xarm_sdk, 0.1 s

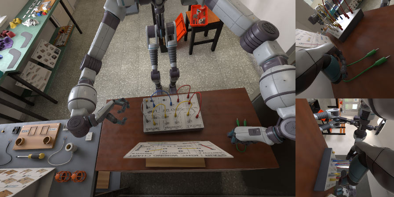R 729 -230 135, 12 87 -48, -93 27 26, 28, tips 24 25 133, 24 92 135, 9 54 92. L 896 314 22, 20 -5 -98, 28 96 1, 0, tips 25 -49 134, 30 -64 136, 9 -54 80. Base. Camera 1030 -27 799, -49 -12 -86, 3 99 -16
right.set_servo_cartesian([729.0, -230.3, 135.0, 151.5, 56.9, -130.6])
right.set_gripper_position(197)
right.move_thumb(24.4, 25.0, 132.8)
right.move_index(24.5, 91.8, 135.1)
right.move_middle(8.6, 54.1, 92.3)
left.set_servo_cartesian([895.6, 313.7, 22.2, 179.6, 12.1, 163.5])
left.set_gripper_position(0)
left.move_thumb(25.4, -49.1, 134.0)
left.move_index(30.1, -64.2, 135.8)
left.move_middle(8.6, -54.3, 79.6)
base.move(0.0, 0.0, 0.0)

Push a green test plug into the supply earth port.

right.set_servo_cartesian([715.1, -226.6, 142.4, 152.2, 57.0, -130.8])
right.set_gripper_position(199)
right.move_thumb(24.5, 24.9, 132.8)
right.move_index(24.1, 91.9, 135.0)
right.move_middle(8.6, 54.2, 92.5)
left.set_servo_cartesian([893.4, 315.9, 55.4, 179.7, 12.1, 163.5])
left.move_thumb(24.9, -57.4, 129.7)
left.move_index(29.0, -56.2, 131.1)
left.move_middle(8.6, -55.2, 78.5)
